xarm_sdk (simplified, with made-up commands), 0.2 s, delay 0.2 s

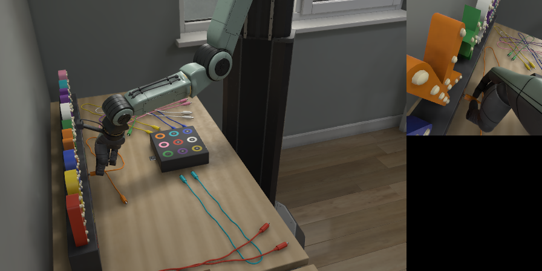R 477 -401 46, 42 -7 -90, -81 -48 -34, 0, tips 24 42 128, 24 68 131, 8 55 75, -14 52 67. Base. Camera 1377 190 840, -81 -22 -53, -26 97 -1
arm.set_servo_cartesian([477.4, -401.4, 46.4, -159.3, -15.1, -64.7])
arm.set_gripper_position(2)
arm.move_thumb(23.8, 41.6, 128.3)
arm.move_index(24.4, 67.5, 131.2)
arm.move_middle(8.0, 54.6, 75.4)
arm.move_ring(-13.6, 52.4, 67.2)
base.move(0.0, 0.0, 0.0)

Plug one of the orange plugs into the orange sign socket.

arm.set_servo_cartesian([480.5, -406.7, 46.7, -159.2, -15.2, -64.7])
arm.set_gripper_position(0)
arm.move_thumb(25.5, 55.7, 121.8)
arm.move_index(26.9, 55.0, 124.7)
arm.move_middle(8.1, 54.6, 75.6)
arm.move_ring(-13.6, 52.4, 67.3)
